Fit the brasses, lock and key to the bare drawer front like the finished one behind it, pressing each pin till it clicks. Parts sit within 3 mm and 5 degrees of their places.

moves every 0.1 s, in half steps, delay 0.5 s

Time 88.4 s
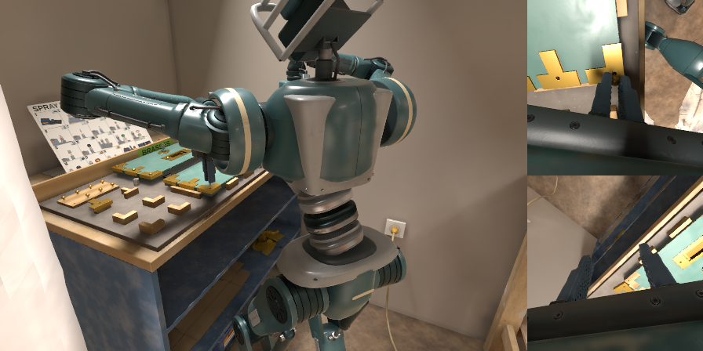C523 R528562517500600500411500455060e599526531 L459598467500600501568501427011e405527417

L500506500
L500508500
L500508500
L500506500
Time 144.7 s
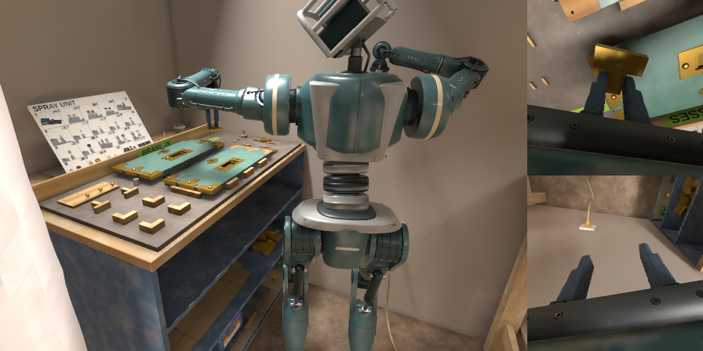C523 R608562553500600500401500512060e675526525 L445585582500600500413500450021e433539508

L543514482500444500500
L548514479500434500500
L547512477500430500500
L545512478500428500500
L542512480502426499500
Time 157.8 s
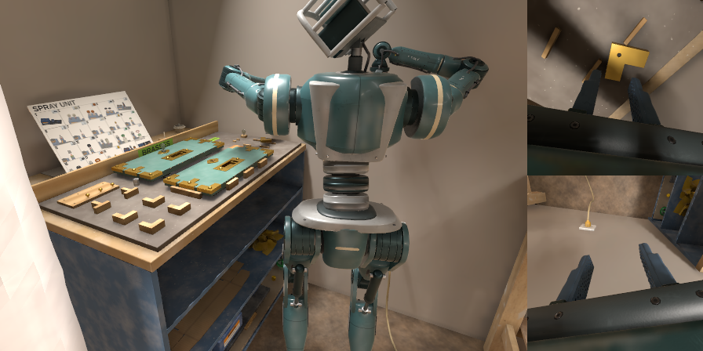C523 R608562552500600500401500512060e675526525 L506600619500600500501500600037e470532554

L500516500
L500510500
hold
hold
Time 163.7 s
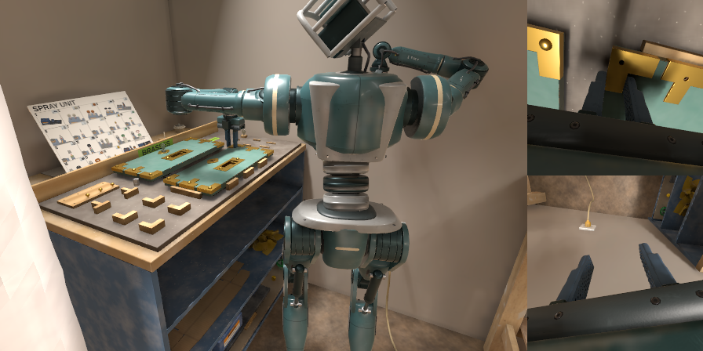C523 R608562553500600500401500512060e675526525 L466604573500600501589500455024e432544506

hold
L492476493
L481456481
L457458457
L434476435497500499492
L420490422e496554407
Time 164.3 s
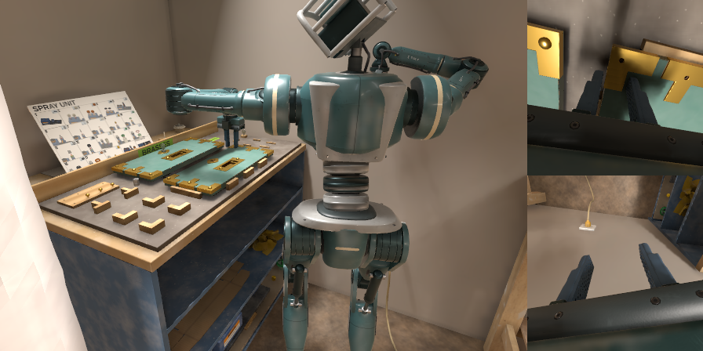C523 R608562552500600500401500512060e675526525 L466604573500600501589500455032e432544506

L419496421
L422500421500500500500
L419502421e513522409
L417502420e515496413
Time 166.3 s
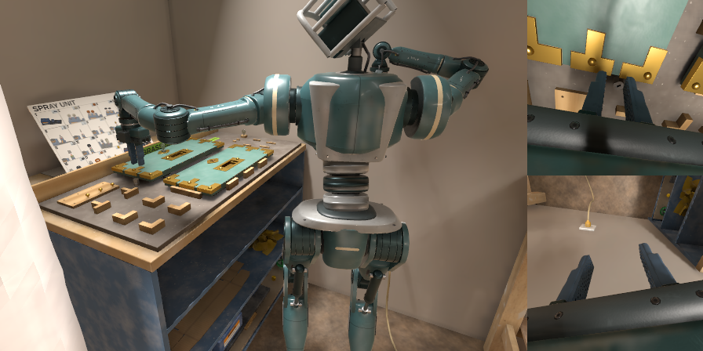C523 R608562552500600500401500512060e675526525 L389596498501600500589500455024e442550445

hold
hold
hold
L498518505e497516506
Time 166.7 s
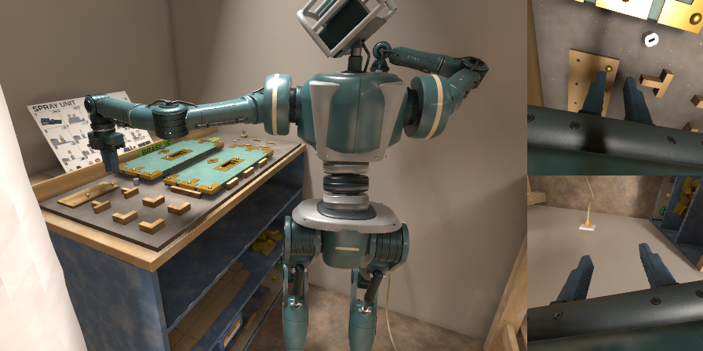C523 R608562552500600500401500512060e675526525 L376598485501600501589500455024e441547447

L496536509
L496540509
L499532503
L502522499
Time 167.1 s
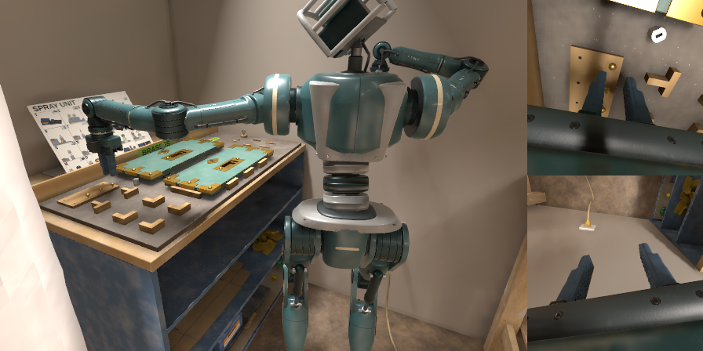C523 R608562553500600500401500512060e675526525 L375599484500600500589500455024e440548447

L502516499
L500510500
hold
hold
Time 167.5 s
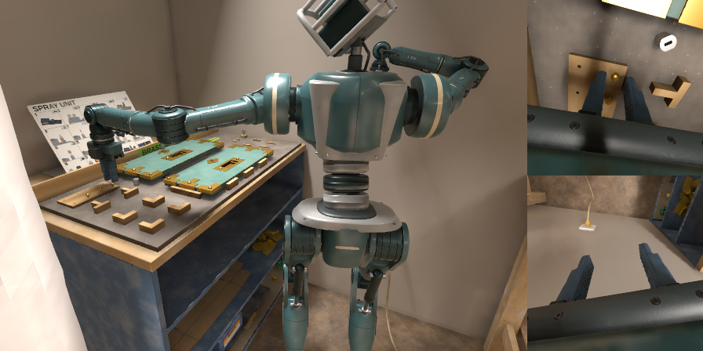C523 R608562553500600500401500512060e675526525 L374606485500600500589500455024e440551449

L500500500500500500476
hold
hold
hold
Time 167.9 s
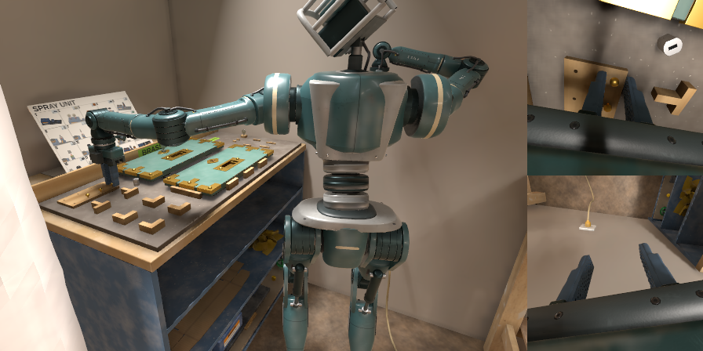C523 R608562553500600500401500512060e675526525 L374609485500600500589500455024e440552449

hold
hold
L500480500
L505460504
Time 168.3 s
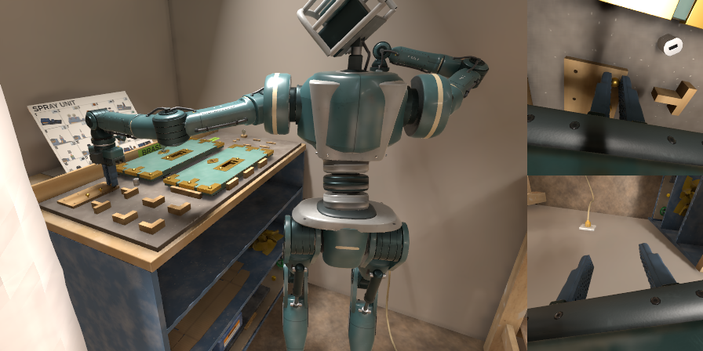C523 R608562553500600500401500512060e675526525 L374609485500600500589500455011e440552449

L526438520500502500500
L551432536500506500500e511482478
L576448553500510500500e513496477
L591472565499510498500
L597490571501510497500
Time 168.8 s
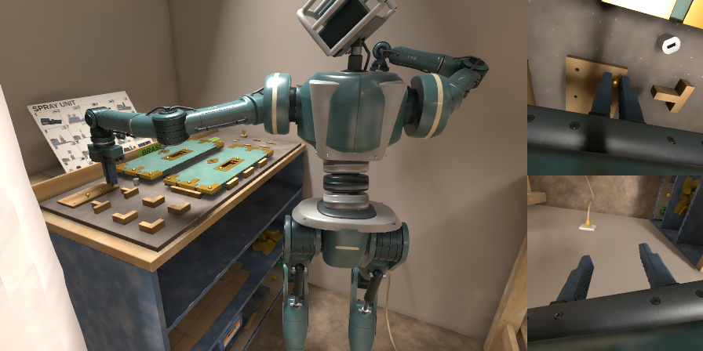C523 R608562553500600500401500512060e675526525 L374606485500600500589500455011e440552449

L599500572501510497500
L600502574502512499500e499512503
L600502574502512499500e494514510
L599502572501512497500e486504521
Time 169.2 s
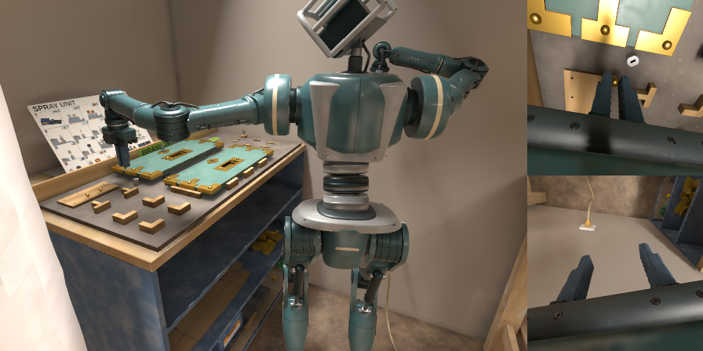C523 R608562552500600500401500512060e675526525 L389594496499600500586500450011e443548444

L601502571501512497500e483500527
L599500572501514497500e478502539
L600500574502514499500e473498548
L599502572500514500500e469494562
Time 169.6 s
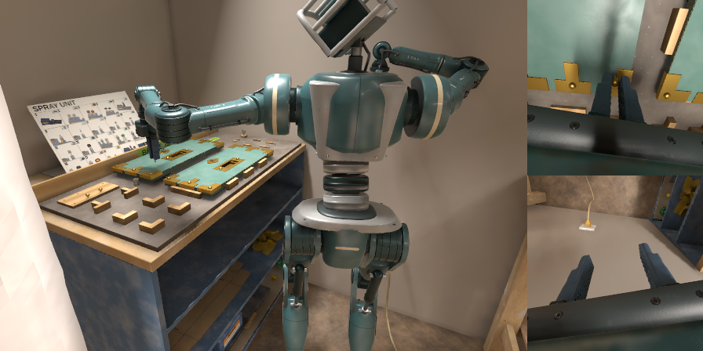C523 R608562553500600500401500512060e675526525 L407593509499600500583501444011e443549443

L598500570500512500500e469496573
L600500569501512497500
L600500569501514497500
L603500566500514500500
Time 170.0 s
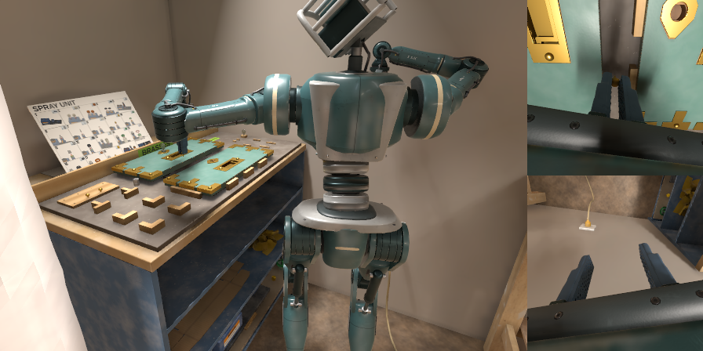C523 R608562552500600500401500512060e675526525 L428593524500600500577500436011e440549449

L605500562500512500500
L606500555502512499500
L608500549502512499500
L611498543502510499500
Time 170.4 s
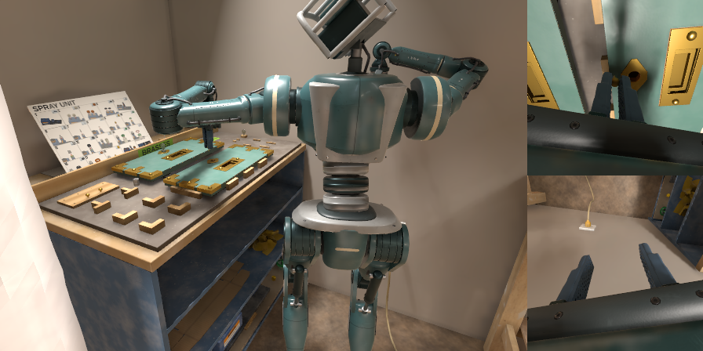C523 R608562552500600500401500512060e675527525 L450594539500600500570500429011e433548464

L616500536499510498500e524490618
L617502528499510498500e534488620
L612504524502510499500e541488612
L584518517502508499500e536492581
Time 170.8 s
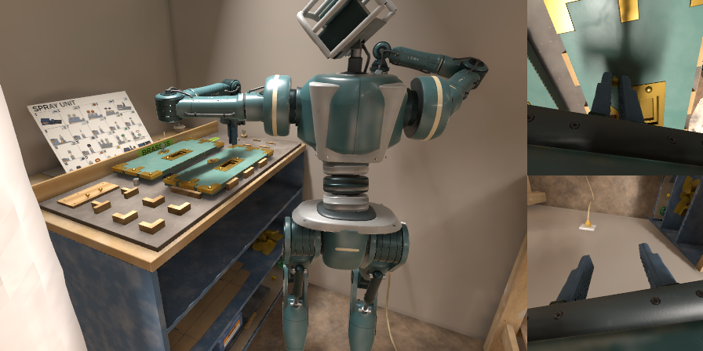C523 R608562553500600500401500512060e675527525 L472594551500600500563500423011e429546487

L551530511e527500551
L523524506e512506523
L507510501
hold
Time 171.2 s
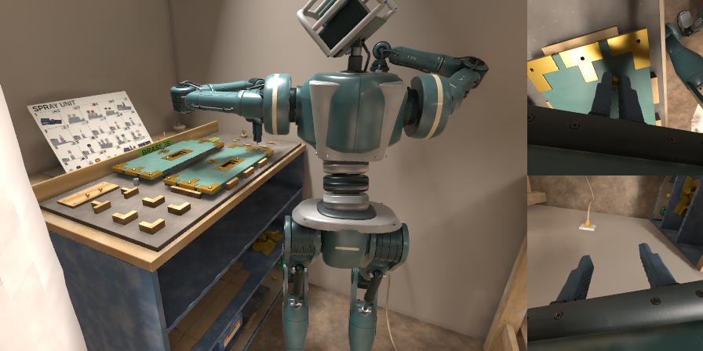C523 R608562553500600500401500512060e675526525 L497594558500600500557500418011e434544513

hold
hold
L499504498
L500510496
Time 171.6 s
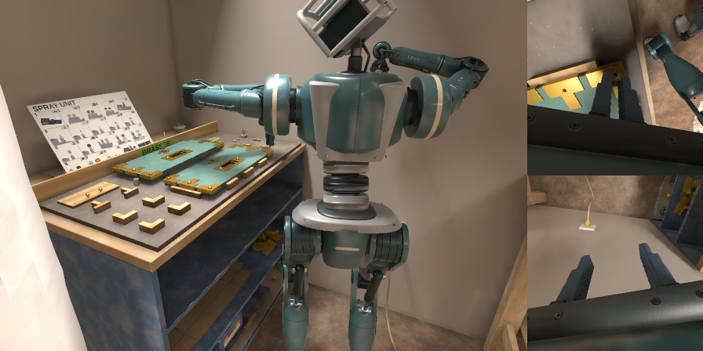C523 R608562553500600500401500512060e675526525 L507598560500600500555500417011e440543526

L501510497
L500508500
L500508500
L500508500
L500508500
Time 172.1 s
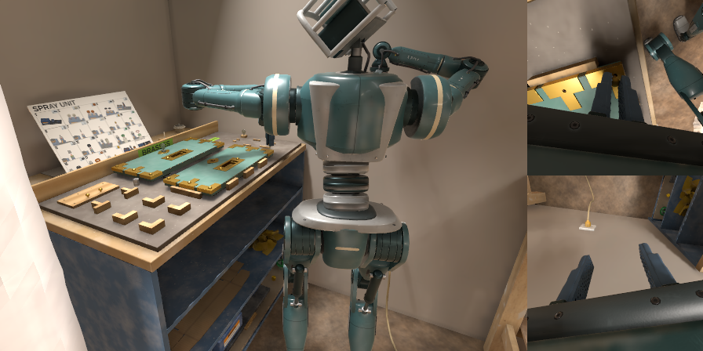C523 R608562553500600500401500512060e675526525 L507599560500600500555500417011e440544525

L500508500
hold
hold
L498510501
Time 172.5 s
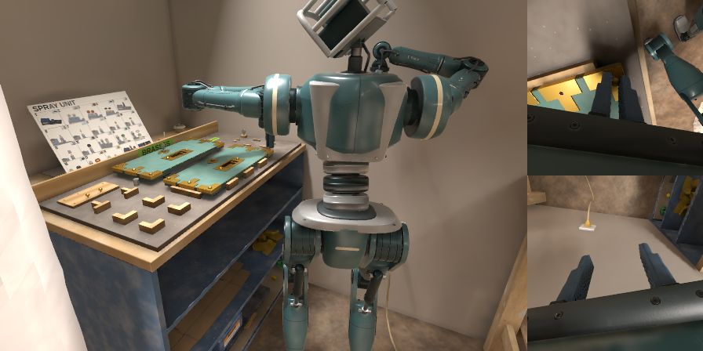C523 R608562553500600500401500512060e675526525 L507601560500600500555500417011e440544525

L498512501
L497514499
L497516499498500501510
L499514498498500501506
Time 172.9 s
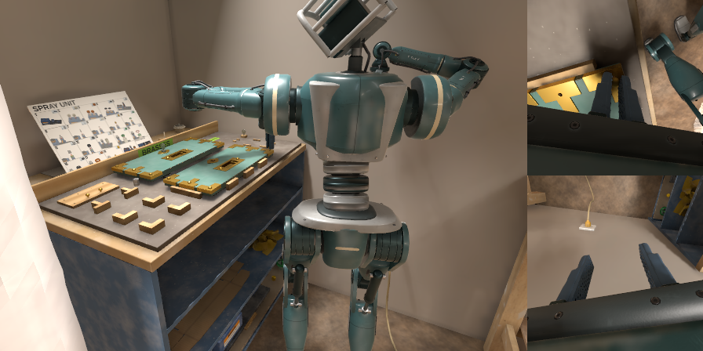C523 R608562552500600500401500512060e675526525 L507601560500600500555500417011e440544525

hold
L500502500
L500498500
L501486502
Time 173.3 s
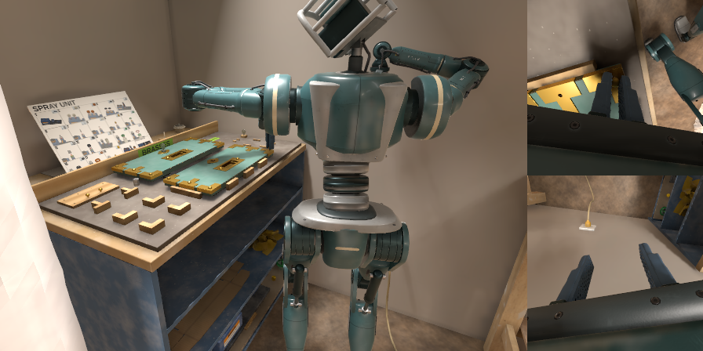C523 R608562552500600500401500512060e675526525 L507602560500600501555500417011e440545525

L501474502
L500478500
L500488500
L500494500
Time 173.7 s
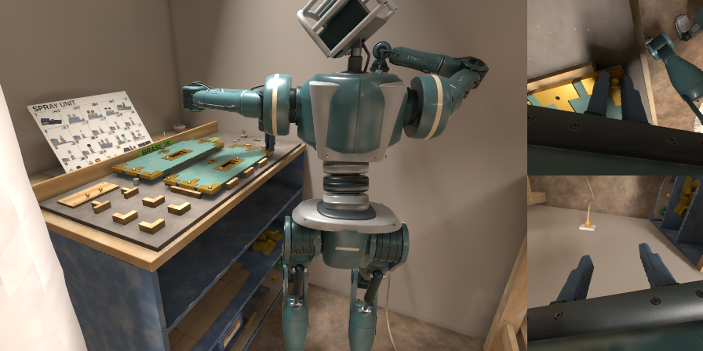C523 R608562552500600500401500512060e675526525 L507604560500600500555500417017e440545526

hold
hold
L500500500500500500483
hold
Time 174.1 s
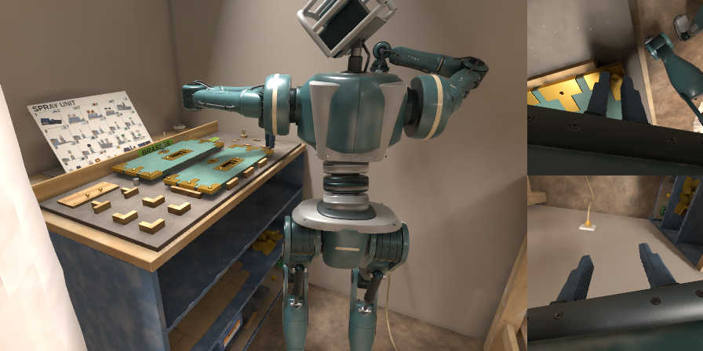C523 R608562552500600500401500512060e675526525 L507600560500600500555500417017e440544526

hold
hold
L500502500
L500508500
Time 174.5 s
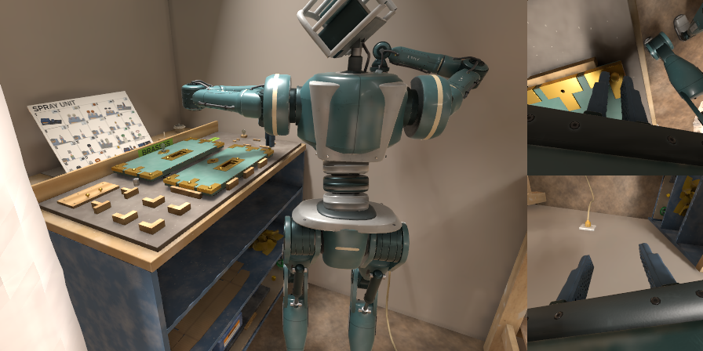C523 R608562552500600500401500512060e675526525 L507599560500600500555500417017e440544526

L500514500
L500518500
L499518498
L496524497
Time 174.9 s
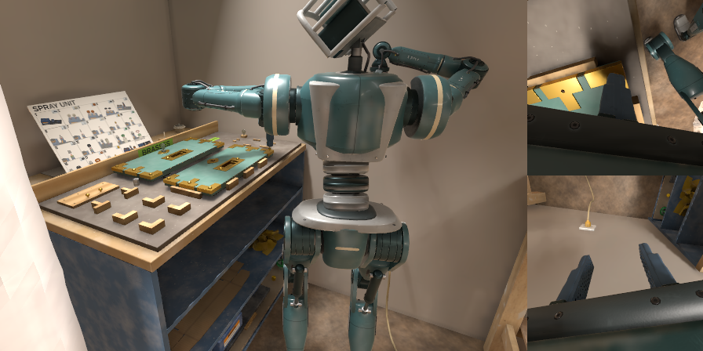C523 R608562553500600500401500512060e675526525 L507599560500600500555500417000e440544526

L495530498
hold
hold
L499522498
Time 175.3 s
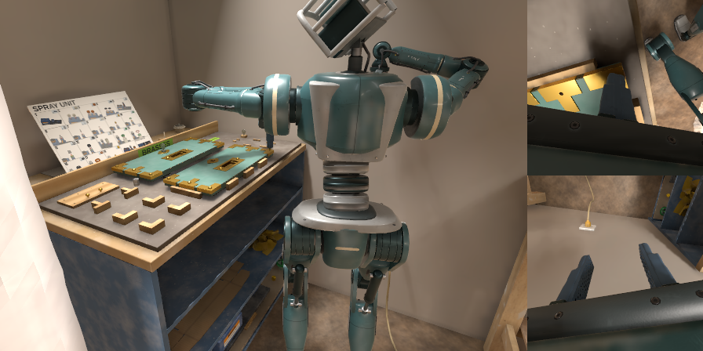C523 R608562552500600500401500512060e675526525 L507601560500600500555500417000e440544526

hold
L499518498
L500510500
L498496501
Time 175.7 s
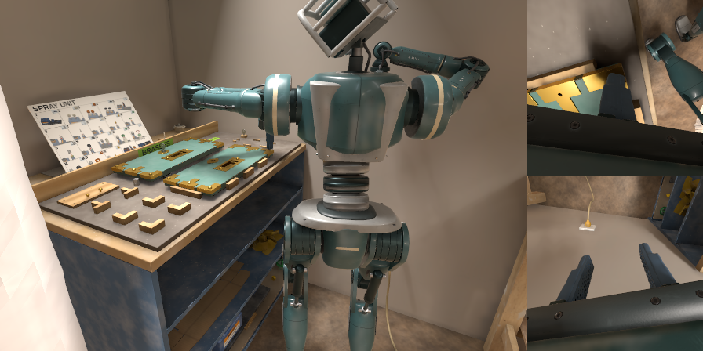C523 R608562552500600500401500512060e675526525 L506602560500600501555501417000e440545525

L483478498
L459462490
L423468482
L396484478500500500524
L384496473
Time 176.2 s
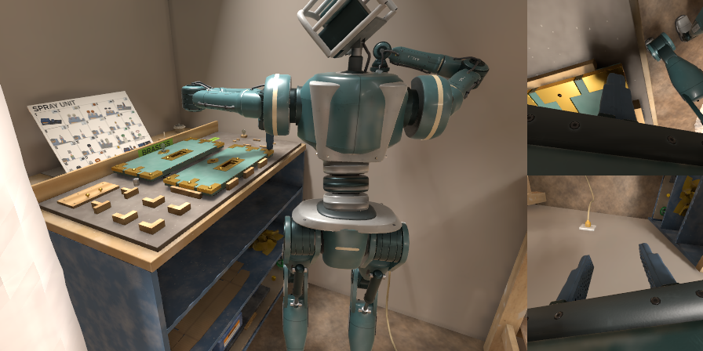C523 R608562552500600500401500512060e675526525 L506602560500600500555500417000e440545525

L383500467
L385500459
Re500500500 L389500453e497512379
L393500444e507514385
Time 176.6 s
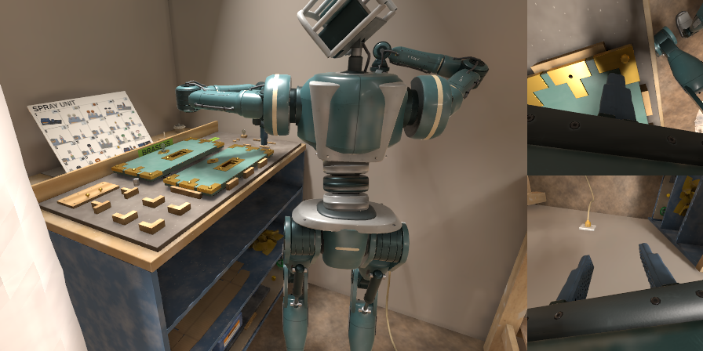C523 R608562553500600500401500512060e675526525 L498597558500600500555500417000e435544516

L396500440e516514390
L399500434
L402502430
L403502427e533504412
